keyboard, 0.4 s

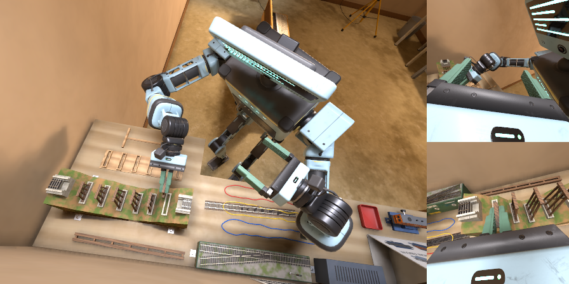R -60 683 180, -10 59 -80, -99 0 12, 7. L 176 445 210, -74 7 67, 68 8 73, 110. Base. Camera 837, 13 87 47, 99 -15 0

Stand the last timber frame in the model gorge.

R> d6 f15 s38 x7
